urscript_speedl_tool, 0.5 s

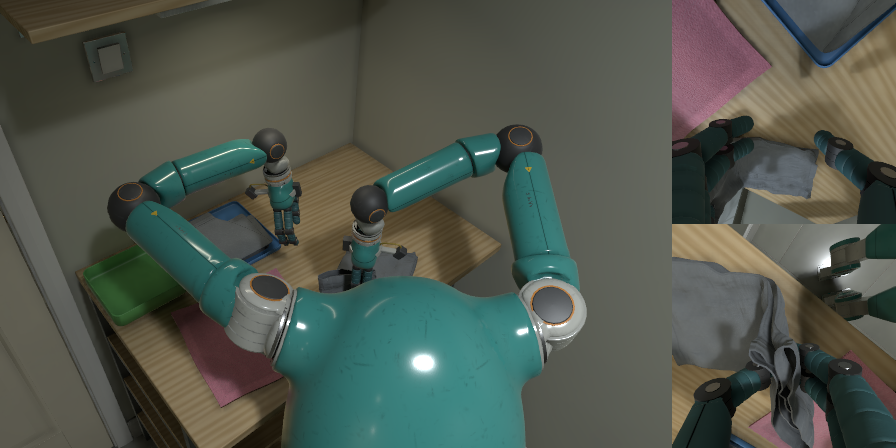R 95 909 812, 2 100 7, -16 7 -98, 0, tips 0 -10 145, 12 4 147, -12 5 147. L -63 898 961, 20 98 -3, 14 0 99, 56, tips 0 37 145, 12 -36 147, -12 -36 147. Base. Camera 1820, 3 67 74, 100 -4 0

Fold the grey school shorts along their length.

speedl(in_tool([0.005, -0.026, -0.024, -0.02, -0.01, 0.00]), a=5) # right
rq_move(254) # right
set_thumb([0.000, 0.000, 0.000]) # right
set_index([0.000, 0.000, 0.000]) # right
set_middle([0.000, 0.000, 0.000]) # right
speedl(in_tool([0.000, 0.000, 0.000, 0.00, 0.00, 0.00]), a=5) # left
rq_move(141) # left
set_thumb([0.000, 0.000, 0.000]) # left
set_index([0.000, 0.000, 0.000]) # left
set_middle([0.000, 0.000, 0.000]) # left
set_base([0.000, 0.000, 0.000])
